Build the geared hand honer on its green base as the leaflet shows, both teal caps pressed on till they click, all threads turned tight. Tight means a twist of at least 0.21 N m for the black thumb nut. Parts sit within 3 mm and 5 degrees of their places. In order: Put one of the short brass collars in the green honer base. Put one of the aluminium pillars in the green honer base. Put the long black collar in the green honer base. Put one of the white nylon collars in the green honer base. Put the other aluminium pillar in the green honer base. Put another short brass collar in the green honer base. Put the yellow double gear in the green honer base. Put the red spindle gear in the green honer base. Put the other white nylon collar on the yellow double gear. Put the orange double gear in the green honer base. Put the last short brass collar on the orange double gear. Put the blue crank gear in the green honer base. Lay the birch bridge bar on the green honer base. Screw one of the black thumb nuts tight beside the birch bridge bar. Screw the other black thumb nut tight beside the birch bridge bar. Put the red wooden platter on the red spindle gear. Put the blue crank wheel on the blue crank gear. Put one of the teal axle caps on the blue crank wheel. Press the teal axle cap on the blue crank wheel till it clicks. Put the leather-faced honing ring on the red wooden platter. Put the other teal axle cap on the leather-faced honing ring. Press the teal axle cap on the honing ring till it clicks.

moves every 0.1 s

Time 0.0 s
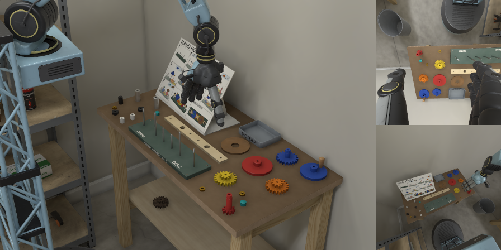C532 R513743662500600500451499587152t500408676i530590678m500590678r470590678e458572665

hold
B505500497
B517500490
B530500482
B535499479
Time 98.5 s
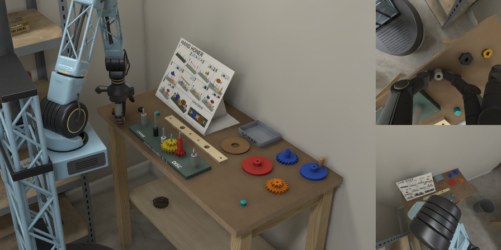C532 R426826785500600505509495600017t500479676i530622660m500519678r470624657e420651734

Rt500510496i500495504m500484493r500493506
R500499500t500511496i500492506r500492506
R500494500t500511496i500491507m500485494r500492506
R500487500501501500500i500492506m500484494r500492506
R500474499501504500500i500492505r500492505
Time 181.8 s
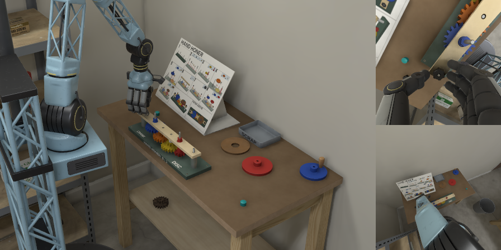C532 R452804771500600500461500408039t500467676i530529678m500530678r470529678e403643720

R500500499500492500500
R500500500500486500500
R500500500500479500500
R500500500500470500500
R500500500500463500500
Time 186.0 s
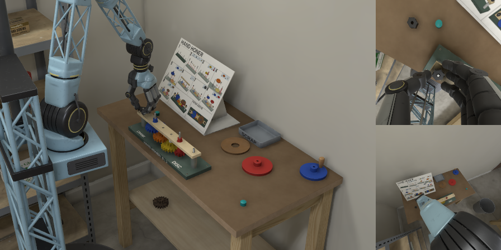C532 R452804771500600500590500457035t500471675i530517676m500529679r470518675e409642716

Rt500500501i500505501m500499499r500504501
R499500499500499500500t500501501i500508502m500498499r500506502
R499500499500498500500t500501501i500508502r500507502
R499500497500497500500
R499500495500497500500i500503501r500503501
R498499493500497500500m500499500
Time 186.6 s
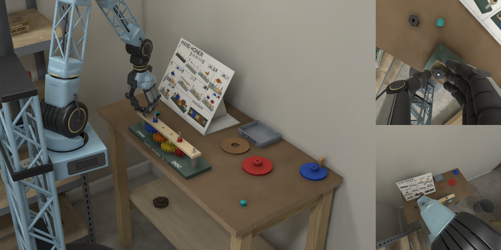C532 R451805770500600500592500460032t500472676i530525678m500527678r470525678e409642715

R497499492500497500500
R498500494i500501500r500501500
hold
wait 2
Rt500502500i500498500m500498500r500499500
Rt500505500i500495500m500494500r500495500
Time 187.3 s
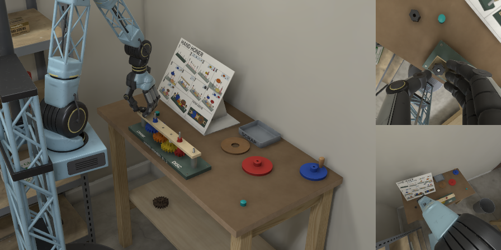C532 R451804768500600500593500463031t500472676i530526678m500526678r470526678e408641713

hold
Rt500505500i500495500m500494500
Rt500505500i500495500m500494500r500495500
Rt500505500i500495500m500494500
Rt500505500i500495500m500499500r500495500
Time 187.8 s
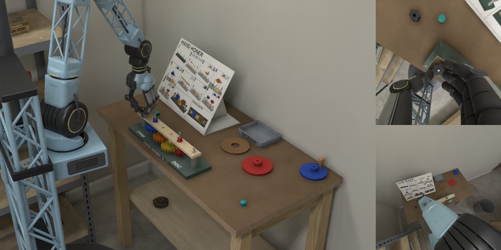C532 R451804768500600500593500463018t500478676i530519678m500519679r470520678e408641713

Rt500499500i500495500r500495500
Ri500495500m500500499r500495500
Rt500502499i500499499m500497499r500499500
R500500500t500512496i500496498m500493498r500497499
Rt500519493i500492497m500489497r500494497
R500500500500502500500t500520492i500490496m500489496r500493497
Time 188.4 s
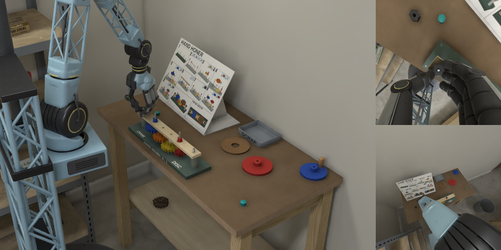C532 R450804768500600500593500463015t500481676i530516678m500519678r470513677e408641713

R499499501500511500500
R498499502500522500500t500519491i500488495m500487495r500496498
R498499502501528500500t500521490i500487495m500485494r500496498
R498499503501529500500t500522490i500487495m500483494
R498499503500529500500r500497499
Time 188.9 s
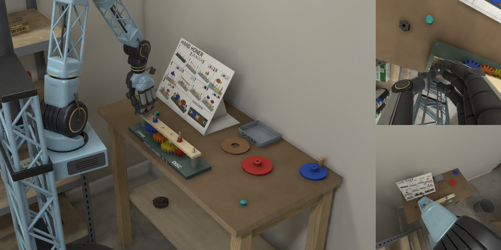C532 R449804768500600500574500433013t500483675i530515678m500520679r470506674e407641714

R499499503500530500500
R499500504500530500500
R499500503501528500500
R500500503500519500500
hold
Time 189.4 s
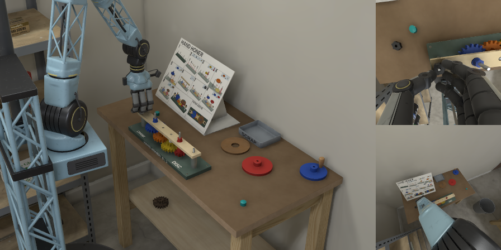C532 R448804769500600500538500407012t500484675i530516678m500519679r470504673e405642716

Ri500485494m500482493
Ri500486494
Rt500515493i500489496m500486495
Rt500505498i500496499m500495499
Rt500499500i500501500m500501500
Rr500501500
Ri500501500r500502500
Rt500500499i500501500m500500499
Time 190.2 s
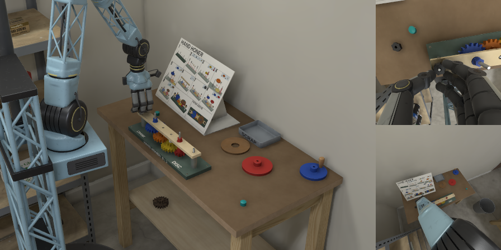C532 R448804770500600499537499407016t500482675i530517678m500522679r470505673e405642716

Rt500498500i500504500m500502500r500504501
Rt500493500i500508500m500506499r500512502
Rt500487501i500513500m500509499r500518504
Rt500482500i500517499m500511499r500520503
Rt500484501i500511500m500508500r500517503
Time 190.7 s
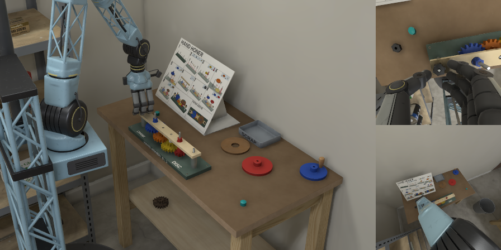C532 R449804770500600500536500407039t500469675i530531678m500531678r470524677e405642717

R500499500t500492500i500505500m500503500
R500498500t500499500i500500501r500506501
R500494499500499500500
R500488500500495500500
R500482503500485500500i500499500r500501500
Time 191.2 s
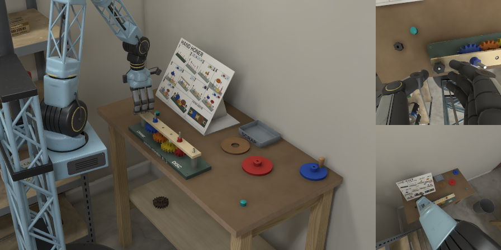C532 R449801770500600500540500409045t500465676i530533678m500533678r470532678e404641714

R499481506500475500500
R499485513500469500500
R498490520499467499500
R498497528499465499500
R497502533499464500500
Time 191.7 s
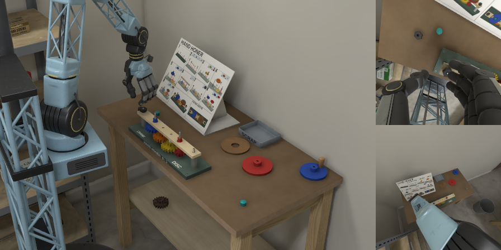C532 R448796780501600499584498445045t500465676i530533678m500533678r470532678e404641713

R498504535500464500500
R498505535500464500500
R497506534501464499500
R497508532501464499500
R498511528500464499500
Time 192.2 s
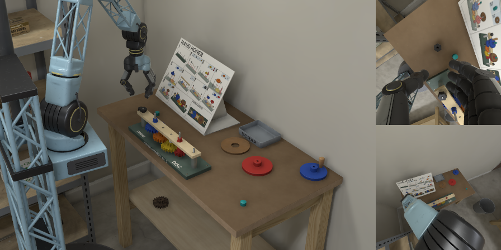C532 R447799797502600500600498507045t500465676i530533678m500533678r470532678e409645724

R498513525500464500500
R499516521500464500500
R499519517501465500500
R499522515501465499500
R500525512501464499500
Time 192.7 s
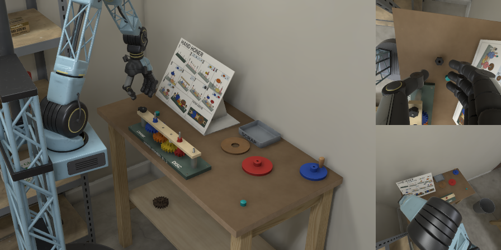C532 R446809807502600501576497565045t500465676i530533678m500533678r470532678e418651734

R500527508501465500500
R500527504501469500500
R500521501501477500500
R499514500500485500500
R500506499500493500500
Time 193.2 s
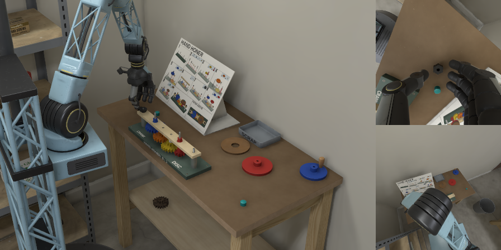C532 R446819809501600503541497591045t500465676i530533678m500533678r470532678e427657740

R500502500
hold
hold
R500503500
R500507500500501500500
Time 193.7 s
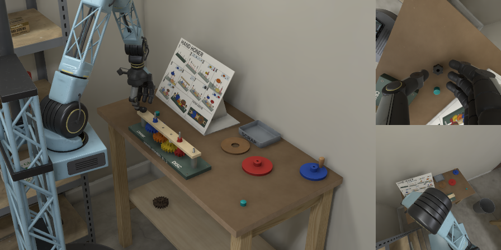C532 R446820809501600503541497591045t500465676i530533678m500533678r470532678e428657740

R500512501500502500500
R500515501
R499514500
R500510500
R500505499
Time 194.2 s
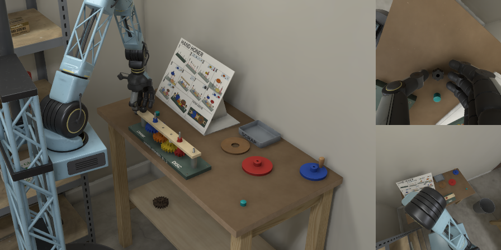C532 R446827809501600503543497590045t500465676i530533678m500533678r470532678e429660745

hold
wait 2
Rt500501500i500498499m500498500r500499500
Rt500504500i500494499m500495500r500495500
Rt500508500i500491500m500492500r500492500
Rt500511500i500489500m500490500r500489500
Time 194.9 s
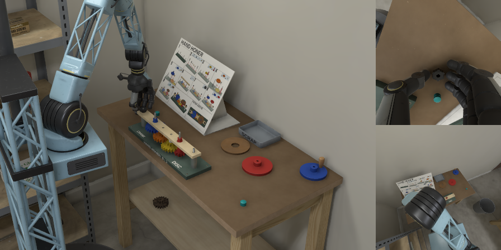C532 R446827809501600503543497590035t500470675i530527678m500528678r470527678e429660745

Rt500511500i500489500m500488500r500489500
Rt500501500i500499500m500499500r500499500
Rt500503499i500499499m500498499r500499499
Rt500506498i500499499m500497498r500499499
R500499500t500508497i500497499m500495498r500497499
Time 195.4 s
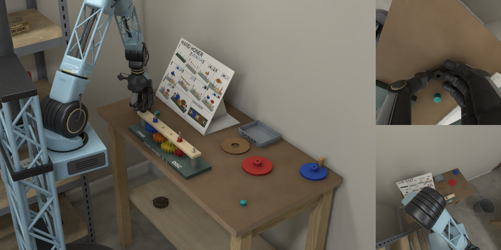C532 R446827809501600503543497590024t500476675i530521677m500524678r470521677e429660745

R500493500r500497499
R500485500t500507498i500497499m500493498r500497499
R500470500500501500500m500492498
R500457499500502500500t500505499i500498500
R502447495500502500500m500491498r500499500
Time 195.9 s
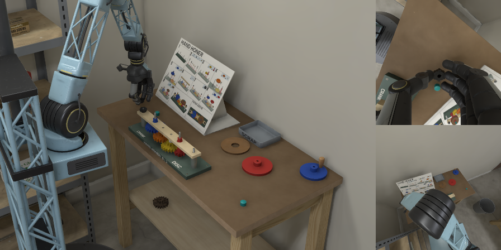C532 R446813809502600503544497590023t500478675i530517676m500525678r470518676e425655738

R505445489500502500500t500505499r500499500
R511449478i500499500
R517458467500502500500
R523471456
R526483451499502501500t500507498i500499500m500490497r500499500
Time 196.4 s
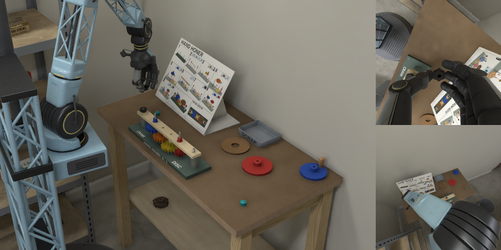C532 R454792793502600504546496588023t500478675i530516677m500524678r470517676e416644716

R527492447499502501500
R527496447499502500500
R527497446
R528497447499501500500
R528497447499502500500
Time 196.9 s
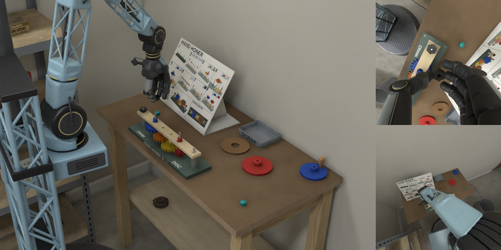C532 R467789766502600503549496587023t500478675i530516677m500524678r470516676e411640702

R528498446499502500500
R528497447500502500500
R528498447
R528497447499502499500
R527497446
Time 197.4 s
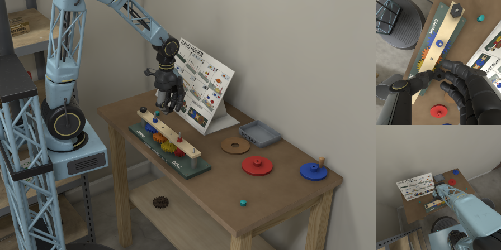C532 R481788739502600504552496585023t500478675i530516677m500524678r470516676e409638694

R527497446499502500500
R527497447
R528498447499502500500
R527497447
R527497447499502499500
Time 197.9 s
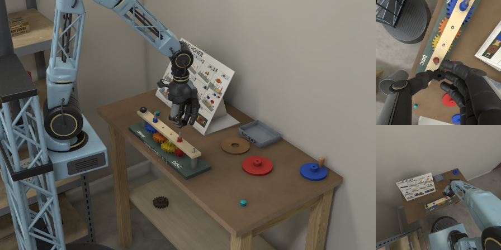C532 R495787711501600504554496584023t500478675i530516677m500524678r470516676e411638689

R527498449
R522504458499501500500
R517510468499501500500
R510514482
R504514492499501499500
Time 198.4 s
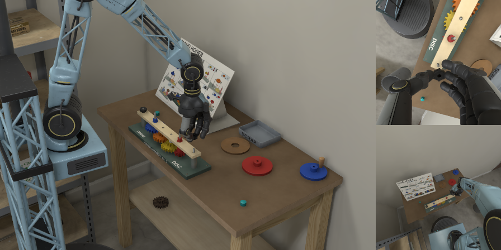C532 R504790694502600504555496583023t500478675i530516677m500524678r470516676e419640686

R501509499
hold
hold
hold
R499505500
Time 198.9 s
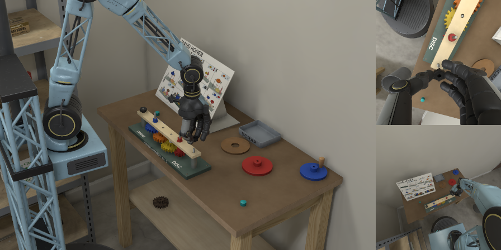C532 R504792694502600503556496583023t500478675i530516677m500524678r470516676e421640686

R499510500501500499500
R499516501502500498500
R499517501502500498500
R499515501502500499500
R500512500
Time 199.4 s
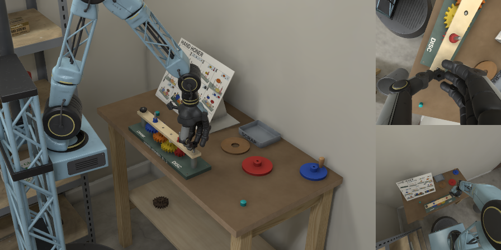C532 R503800694504600506556493583023t500478675i530516677m500524678r470516676e425642686

R500509500
R500509500500500499500
R500508500
R500508500
hold
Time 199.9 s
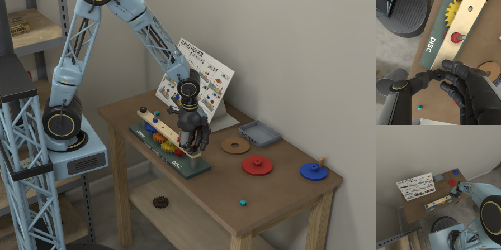C532 R503804694505600506556492583023t500478675i530516677m500524678r470516676e429643686

hold
hold
hold
R501499505499500501500t500503499m500494499
R501498509498500502500t500501500m500499500
R498499513497500502500t500500499i500501500m500501500r500501500
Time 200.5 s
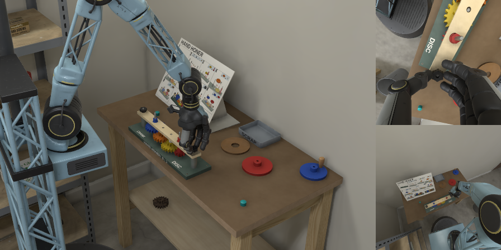C532 R503804696503600504556495583025t500474676i530516677m500522678r470516676e429643687

R495499516497500502500t500502499m500503500
R497500521497500502500t500503499i500502500m500503500r500502500
R502500525498500502500t500503499i500502500m500503500r500502500
R513500526t500500498i500506500m500506500r500506500
R522500521t500497499i500511501m500506500r500510501
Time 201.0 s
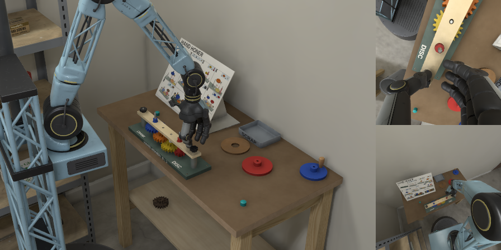C532 R505804707500600500556500583032t500472675i530520677m500528678r470520676e431644693

R529500506t500495499m500504500r500510501
R528500492t500495500i500507501m500501500r500507501
R519499478500500500500t500497501i500504501m500499500r500504501
R507500471
R491501471
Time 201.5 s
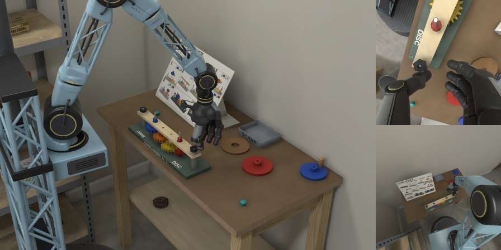C532 R514804699500600500556500583035t500472675i530529678m500530678r470529678e438647692

R478501478t500495502
R469501493t500494502
R467501509t500494502
R477500523t500497501
R492500529
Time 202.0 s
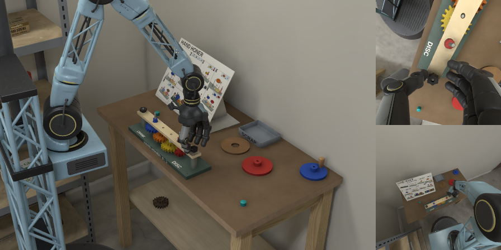C532 R502804701501600500556500583042t500464677i530529678m500530678r470529678e431644690

R509500528t500502499
R521501521t500503499
R528500506t500505499
R530500491t500505499
R521500477
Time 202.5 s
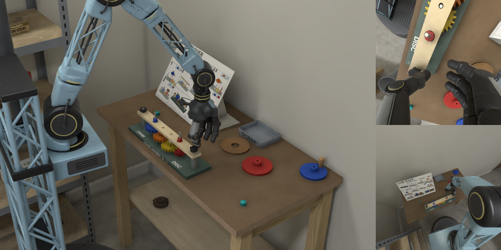C532 R513804706500600500557500582036t500470676i530529678m500530678r470529678e437646694

R508500470500499500500
R491500471
R478500477t500496501
R469501492
R466501508t500493501
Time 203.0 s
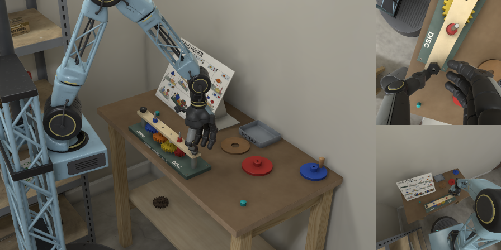C532 R507804696500600500556500583039t500467676i530529678m500530678r470529678e434645689

R476501524
R491501529
R508500527
R520500521t500504500
R529500507
